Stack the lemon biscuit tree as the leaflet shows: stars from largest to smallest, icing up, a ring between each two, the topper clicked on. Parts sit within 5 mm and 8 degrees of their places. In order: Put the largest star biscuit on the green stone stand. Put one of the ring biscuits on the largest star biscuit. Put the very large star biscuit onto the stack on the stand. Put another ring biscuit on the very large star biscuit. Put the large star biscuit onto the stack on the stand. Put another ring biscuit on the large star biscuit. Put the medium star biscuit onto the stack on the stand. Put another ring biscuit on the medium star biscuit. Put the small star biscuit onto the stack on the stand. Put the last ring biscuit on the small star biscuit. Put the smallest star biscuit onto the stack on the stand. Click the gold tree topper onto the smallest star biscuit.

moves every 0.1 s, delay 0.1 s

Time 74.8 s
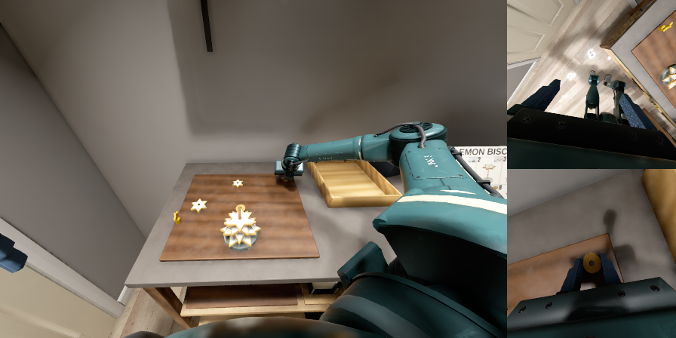C536 R536623400503587550600500494033e585542329 L409557266500600499585500553110e386494196 E468536

R500500500500500500496
R500500500500500500509
R500500500500500500497
hold
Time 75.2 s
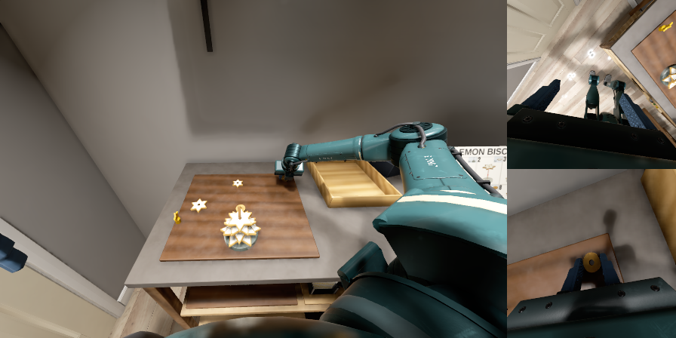C536 R536623400503587550600500494032e585542329 L409557266500600499585500553110e386494196 E468536

hold
R500500500500500500496
R500500500500500500509
R500500500500500500497
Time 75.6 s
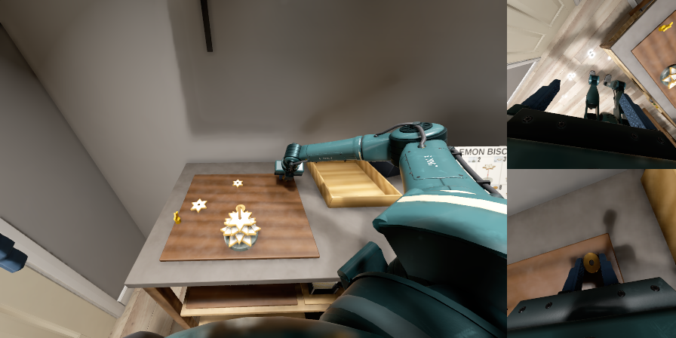C536 R536623400503587550600500494029e585542329 L409557266500600499585500553110e386494196 E468536

R500500500500500500509
hold
R500499500
R500492500
